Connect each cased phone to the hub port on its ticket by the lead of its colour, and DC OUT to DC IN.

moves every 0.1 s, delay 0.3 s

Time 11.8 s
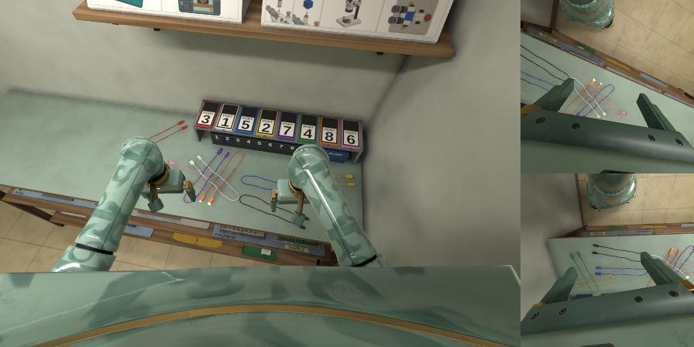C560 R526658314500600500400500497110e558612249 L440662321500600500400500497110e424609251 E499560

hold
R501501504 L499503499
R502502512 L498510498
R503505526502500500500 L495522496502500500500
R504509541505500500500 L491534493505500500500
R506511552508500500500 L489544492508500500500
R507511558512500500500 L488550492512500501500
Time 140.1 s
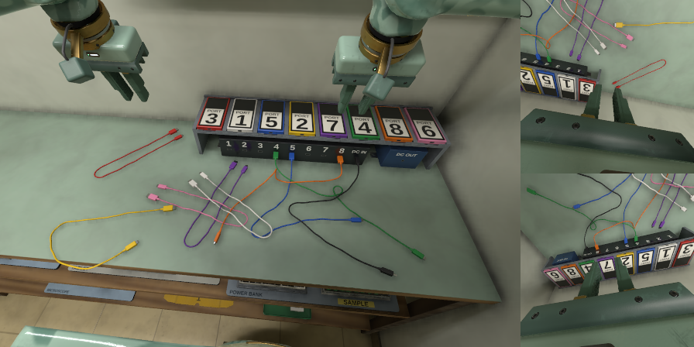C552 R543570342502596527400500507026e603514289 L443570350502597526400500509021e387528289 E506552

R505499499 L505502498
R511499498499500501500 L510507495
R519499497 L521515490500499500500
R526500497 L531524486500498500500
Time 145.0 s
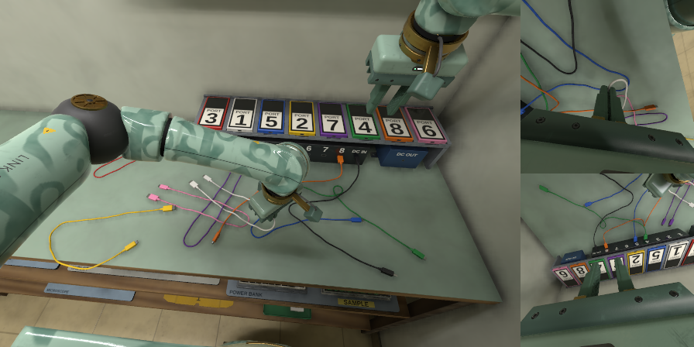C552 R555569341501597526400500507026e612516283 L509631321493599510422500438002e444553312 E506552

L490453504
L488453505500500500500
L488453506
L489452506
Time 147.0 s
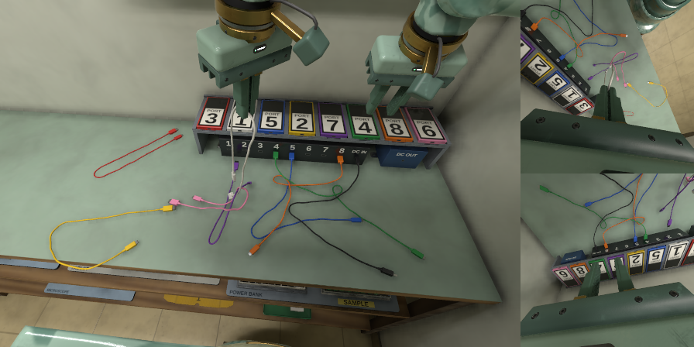C552 R555569341501597526400500507026e612516283 L496562328493599510422500437002e429507306 E506552

hold
L500500499
hold
hold
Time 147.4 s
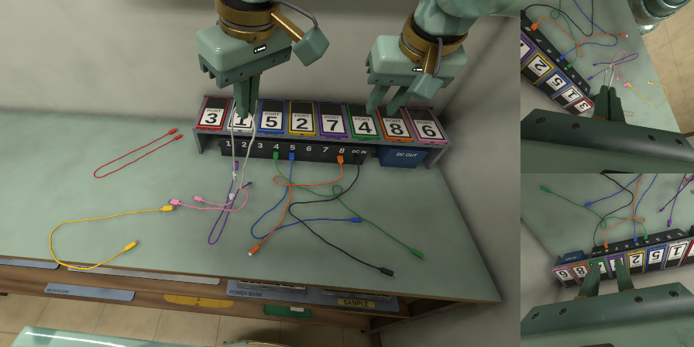C552 R555569341501597526400500507026e612516283 L496562328493599510422500437002e429507306 E506552

hold
hold
hold
hold
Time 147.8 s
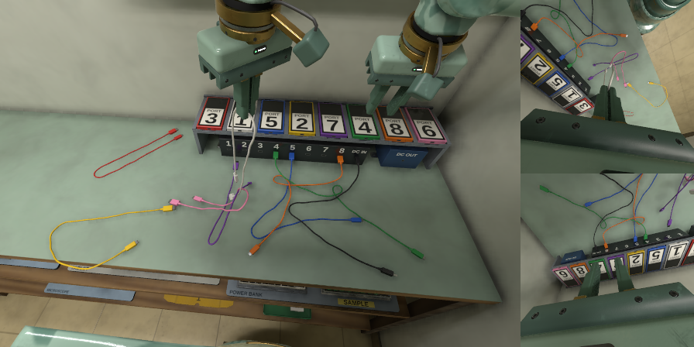C552 R555569341501597526400500507026e612516283 L496562328493599510422500437002e429507306 E506552

L499502488
L498505475
L497507466e495483491
L497510462e497477488
L497513462e500478488
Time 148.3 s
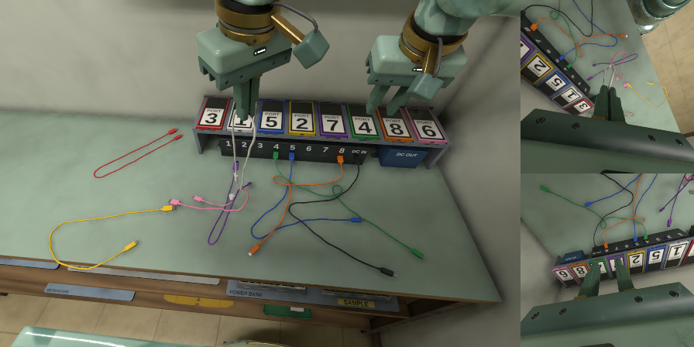C552 R555570341501597526400500507026e612516283 L496563324493599510422501437002e428506305 E506552

L497511465e503476486
L497490471e502471481
L498472476e498470478
L499491485e502482487
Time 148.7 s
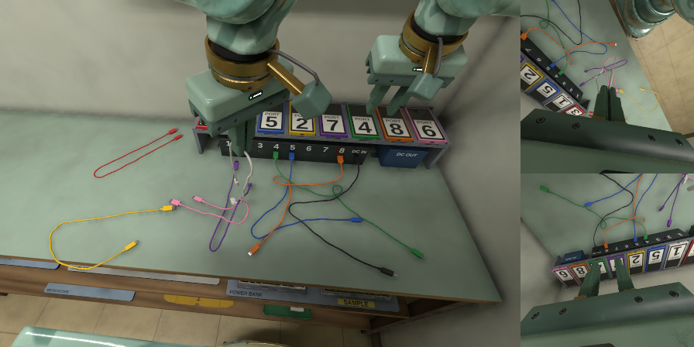C552 R555569341501597526400500507026e612516283 L495568306493599510422501437002e428496300 E506552

L500516495e506497499
L500499501
L500470501
L500471498
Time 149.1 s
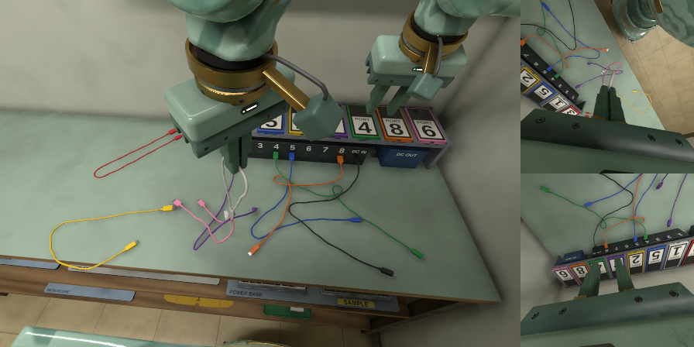C552 R555569341501597526400500507026e612517283 L494565300493599510422500437002e429488295 E506552

hold
L500499500
hold
hold
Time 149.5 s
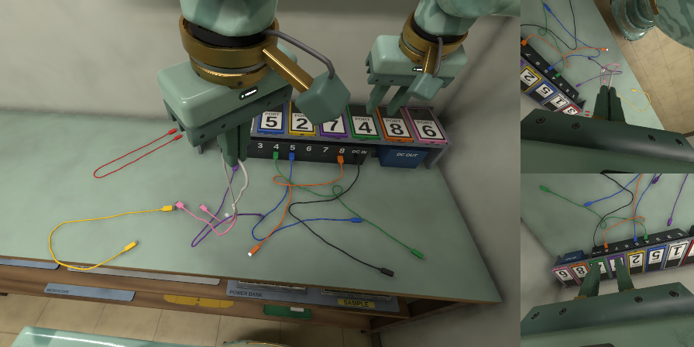C552 R555569341501597526400500507026e613516283 L494557300493599510422501437002e428484291 E506552

hold
hold
hold
hold
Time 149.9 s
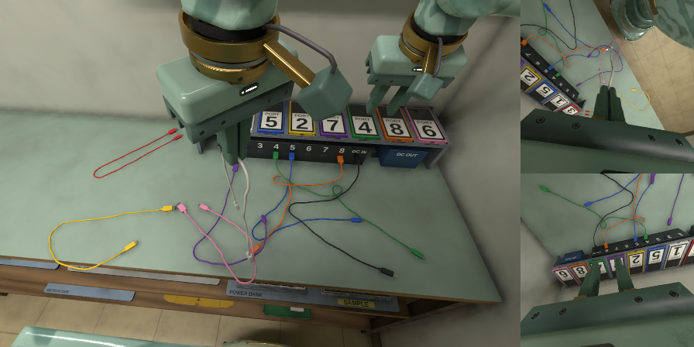C552 R555569341501597526400500507026e612516283 L494557300493599510422500437002e428484291 E506552

hold
hold
hold
hold
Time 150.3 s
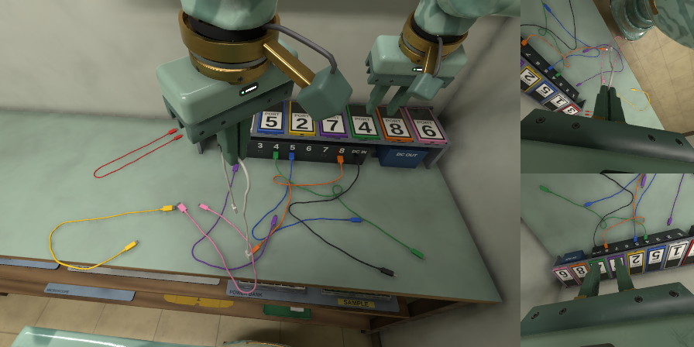C552 R555569341501597526400500507026e612516283 L494557300493599510422500437002e428484290 E506552

hold
hold
hold
hold
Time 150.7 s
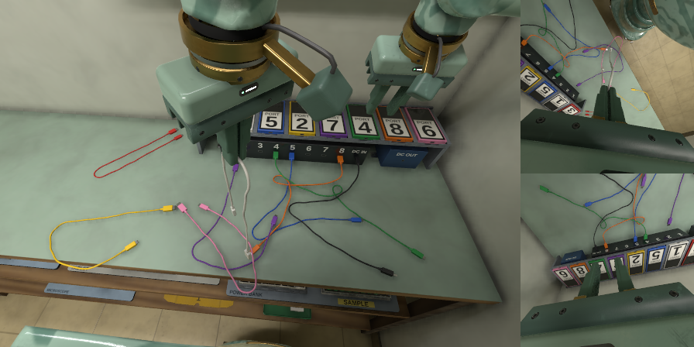C552 R555569341501597526400500507026e612516283 L494557300493599510422500437002e428484291 E506552

hold
hold
hold
hold
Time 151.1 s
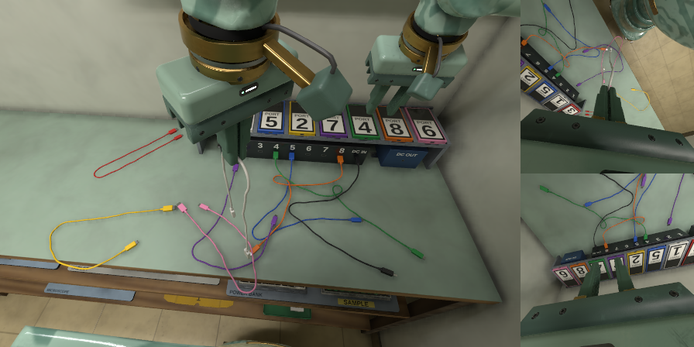C552 R555569341501597526400500507026e612516283 L494557300493599510422500437002e428484291 E506552

hold
hold
hold
L494500502500503500500
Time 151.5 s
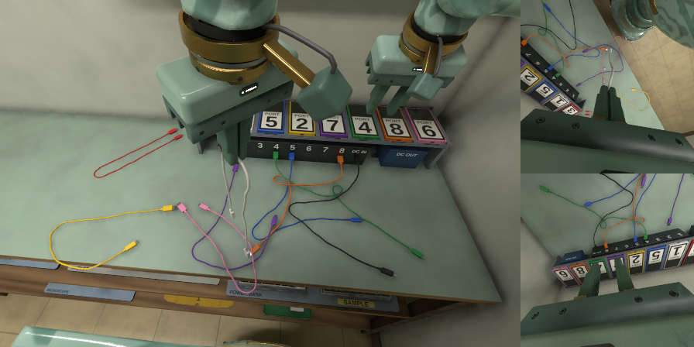C552 R555569341501597526400500507026e612516283 L494557300493599510422500437002e428484291 E506552

L486500506500507500500
L475501510500512500500
L465503515500517500500
L456503518500521500500
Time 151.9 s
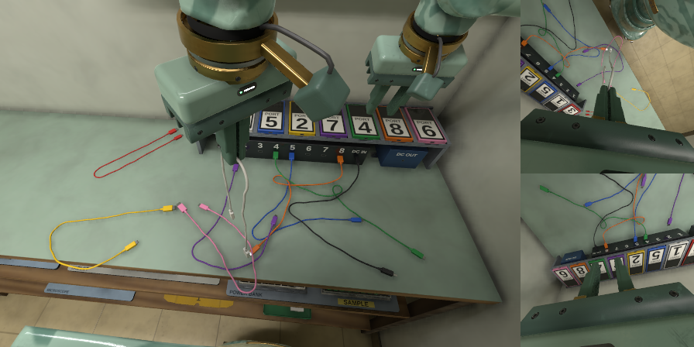C552 R555569341501597526400500507026e612516283 L492557301493599510420500440002e424486291 E506552

L451503520500524501500
L448504522501526501500
L448504522501526501500
L448503522501526501500
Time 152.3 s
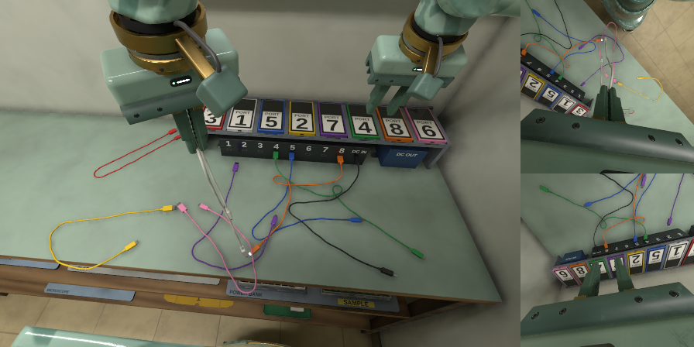C552 R555569341501597526400500507026e612516283 L476558308497599511407501465002e403497289 E506552

L447503522500526501500
L447504522500526501500
L448504521501526501500
L448503521501526501500
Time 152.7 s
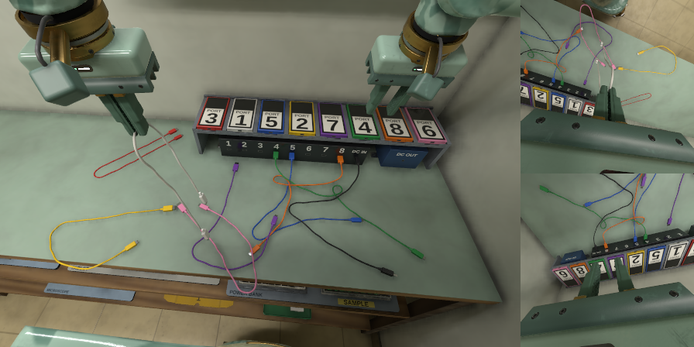C552 R555569341501597526400500507026e613516283 L453560317502599512400501504002e384513280 E506552

L448503521501527501500
L448503522500527501500
L448503522500526501500
L448503521501526501500
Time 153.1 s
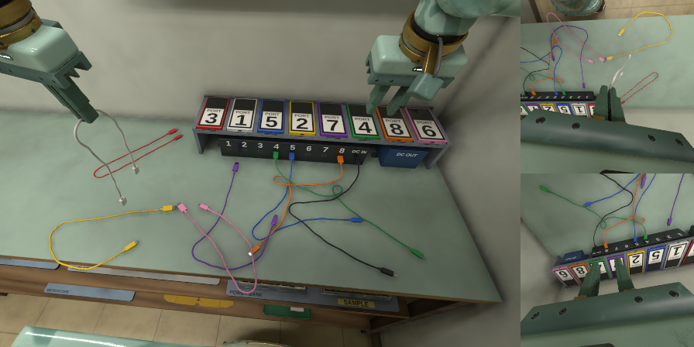C552 R555569341501597526400500507026e613516283 L430562327506599511410501543002e374524270 E506552

L448505520501525501500
L451510515501522500500
L454516509501519500500
L458525501501516501500
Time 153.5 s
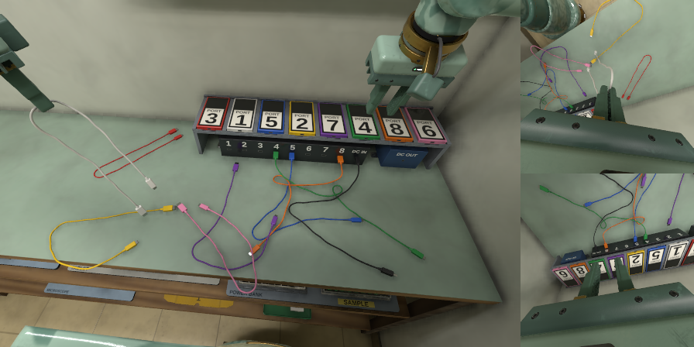C552 R555569341501597526400500507026e613516283 L406564336510599508434501575002e372529267 E506552

L462533495501512501500
L464539490501509500500
L466542487501507500500
L466542485500506500500
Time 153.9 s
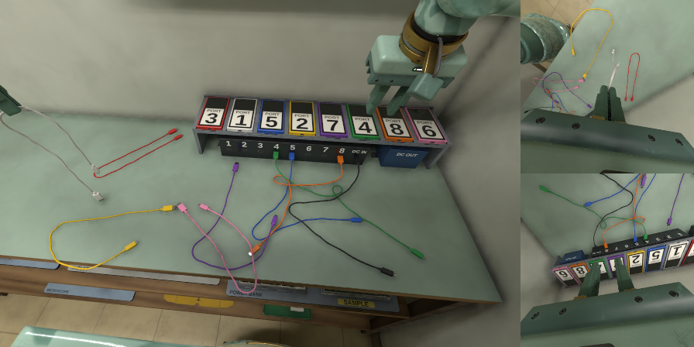C552 R555569341501597526400500507026e613516283 L387574338511599505457500590002e370534263 E506552

L466542485500506500500
L467543486501505500500
L467543486501503501500
L467543486500502501500
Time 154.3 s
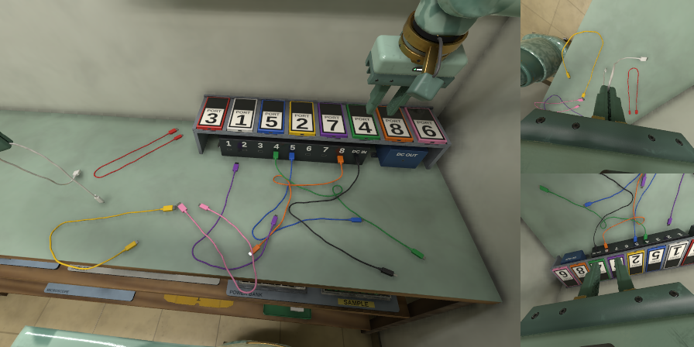C552 R555569341501597526400500507026e613516283 L369595331512599503468501595002e368538256 E506552

L467543486
L469543487
L472543489
L476542491501500500500
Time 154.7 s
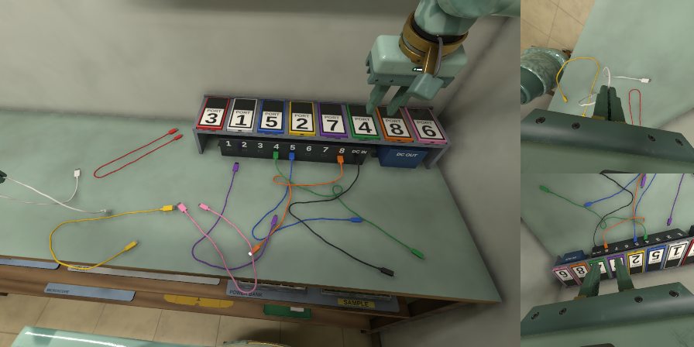C552 R555569341501597526400500507026e613516283 L356612325512599503472501596002e367541255 E506552

L481541492
L486539495e510517519
L491536497e512519520
L495528499
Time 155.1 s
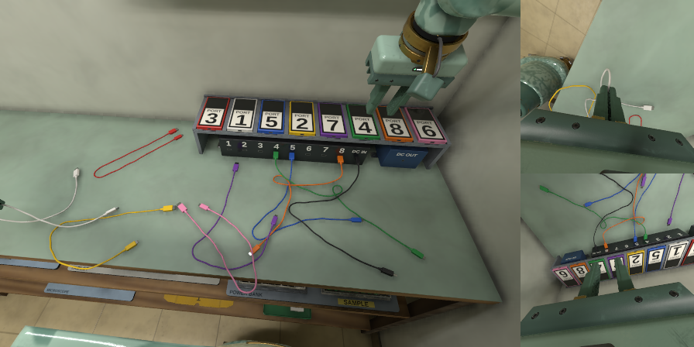C552 R555569341501597526400500507026e613516283 L343634319512599503472500596002e370547261 E506552

L497522499
L499514500
L500507500500500501540
L500501500500500501540
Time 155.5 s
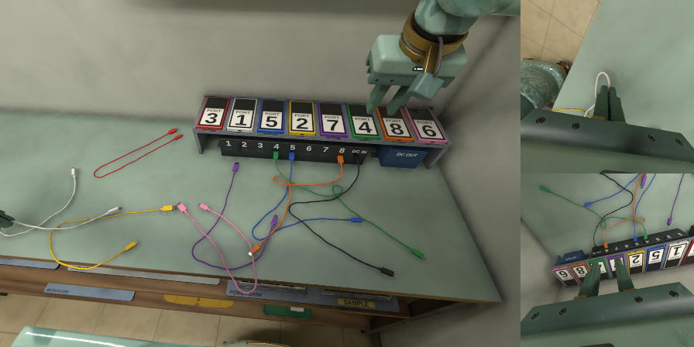C552 R555569341501597526400500507026e613516283 L340647318512599503472500596002e374556269 E506552

L500496500500500500540
L500491499500500500517
L500487499
L500479499
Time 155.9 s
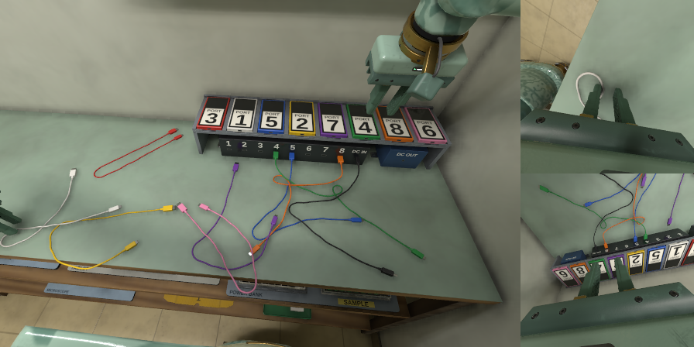C552 R555569341501597526400500507026e612516283 L340649318511599503472500596042e375557269 E506552

L500471500
L499467500
L499469499
L500476499
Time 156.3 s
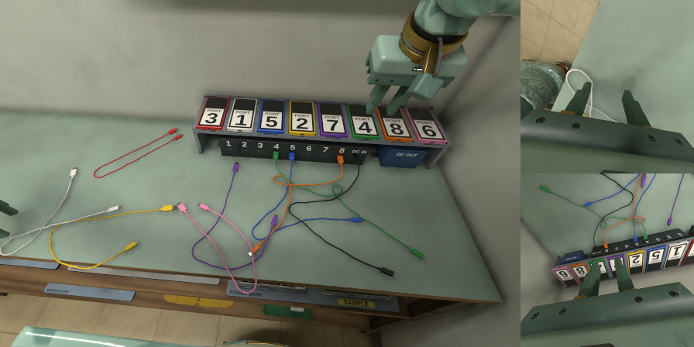C552 R555569341501597526400500507026e613516283 L340639318511599503472500596055e371550265 E506552

L500485499
L500493500
hold
hold
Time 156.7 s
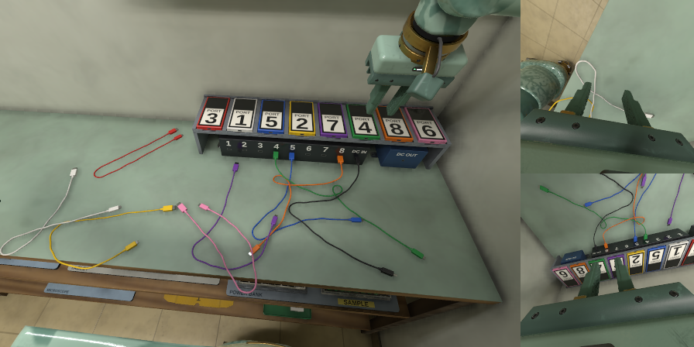C552 R555569341501597526400500507026e612516283 L340629318511599504472500596055e369545260 E506552

hold
L502493500
L506486501
L515476503500498499500
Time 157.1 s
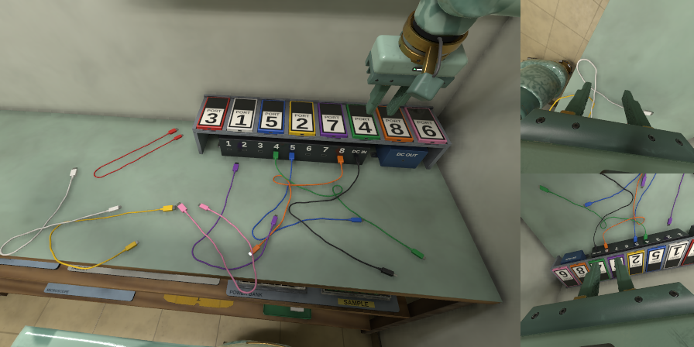C552 R555569341501597526400500507026e613516283 L340628318511599503472500596055e369545260 E506552

L524468506500495499500
L534466509500491499500
L541467511500487498500
L545469512501484498500
